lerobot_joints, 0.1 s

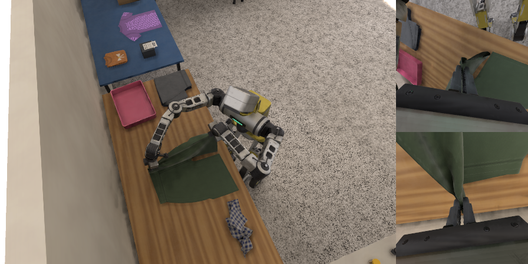R joints 104 22 -110 48 -82 78 -132, 647 -240 909, 24 -10 -97, 39 92 0, 7. L joints 107 19 -73 112 -59 76 -102, 263 -68 1032, -18 -43 -88, 29 83 -47, 5. Torso joints 296. Base. Camera 881 480 2393, -35 -39 -85, -68 74 -5
{"right_j1.pos": 104.2, "right_j2.pos": 22.1, "right_j3.pos": -109.6, "right_j4.pos": 48.3, "right_j5.pos": -81.9, "right_j6.pos": 78.2, "right_j7.pos": -132.2, "right_grip.pos": 7, "left_j1.pos": 107.4, "left_j2.pos": 18.8, "left_j3.pos": -73.5, "left_j4.pos": 111.7, "left_j5.pos": -58.8, "left_j6.pos": 76.4, "left_j7.pos": -101.6, "left_grip.pos": 5, "t1.pos": 295.8, "forward.pos": 0.0, "left.pos": 0.0, "turn_left.pos": 0.0}

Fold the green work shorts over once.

{"right_j1.pos": 103.7, "right_j2.pos": 21.4, "right_j3.pos": -110.0, "right_j4.pos": 49.1, "right_j5.pos": -83.0, "right_j6.pos": 76.5, "right_j7.pos": -130.4, "right_grip.pos": 0, "left_j1.pos": 105.7, "left_j2.pos": 22.0, "left_j3.pos": -74.0, "left_j4.pos": 113.9, "left_j5.pos": -59.5, "left_j6.pos": 77.1, "left_j7.pos": -103.0, "left_grip.pos": 4, "t1.pos": 295.8, "forward.pos": 0.1, "left.pos": 0.0, "turn_left.pos": 0.0}
